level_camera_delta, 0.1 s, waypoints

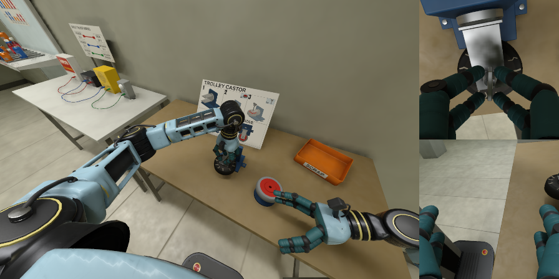R 195 423 114, -90 40 19, 26 13 96, 112, tips 19 -66 131, 19 66 131, -19 66 131, -19 -66 131. L 67 476 363, -1 100 0, 77 1 -63, 10, tips 18 13 130, 19 -13 131, -19 -13 131, -19 13 131. Base. Camera 1435, 0 71 70, 100 0 0

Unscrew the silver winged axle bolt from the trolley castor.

R500500500500500500500 L500476500500501500506t500503500i500497500m500497500r500504500 B500500500
